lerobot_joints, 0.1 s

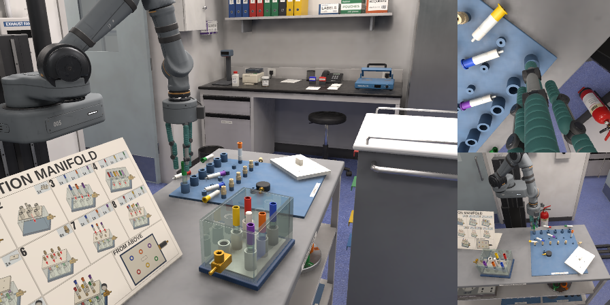R joints 10 -67 40 126 -5 16 64, 378 224 99, 0 0 -100, -17 -99 0, 32. Torso joints 897. Base. Camera 965 -757 509, -39 87 -31, 92 40 -3
{"j1.pos": 10.2, "j2.pos": -67.4, "j3.pos": 39.9, "j4.pos": 126.4, "j5.pos": -4.7, "j6.pos": 16.0, "j7.pos": 63.5, "grip.pos": 25, "t1.pos": 897.4, "forward.pos": 0.0, "left.pos": 0.0, "turn_left.pos": 0.0}

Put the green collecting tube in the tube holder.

{"j1.pos": 10.6, "j2.pos": -67.4, "j3.pos": 40.1, "j4.pos": 126.3, "j5.pos": -2.8, "j6.pos": 15.6, "j7.pos": 61.4, "grip.pos": 25, "t1.pos": 897.4, "forward.pos": 0.0, "left.pos": 0.2, "turn_left.pos": 0.0}
